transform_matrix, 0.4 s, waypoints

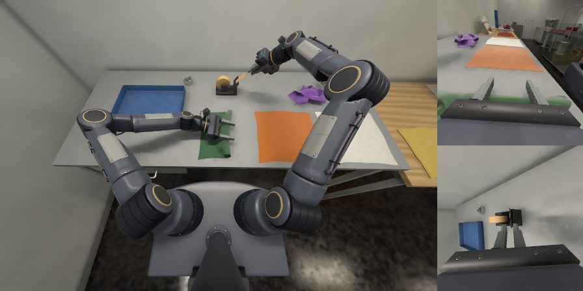R 696 -167 1009, 38 56 -74, 0 -80 -60, 13. L 415 -68 895, -9 -97 -24, -100 9 0, 70. Base. Head 0 63. Camera 37 0 1489, 45 0 -89, 0 -100 0
right matrix: 0.926 -0.003 0.376 0.696 -0.228 -0.799 0.556 -0.167 0.299 -0.601 -0.741 1.009; gripper: 0.013
left matrix: -0.021 -0.996 -0.089 0.415 -0.244 0.091 -0.965 -0.068 0.970 0.001 -0.245 0.895; gripper: 0.070
base: 0.000 0.000 0.000
head: -0.002 1.100

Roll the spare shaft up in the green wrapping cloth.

right matrix: 0.926 -0.003 0.377 0.696 -0.228 -0.800 0.555 -0.167 0.300 -0.600 -0.741 1.009
left matrix: -0.024 -0.996 -0.088 0.417 -0.243 0.091 -0.966 -0.049 0.970 -0.002 -0.244 0.895
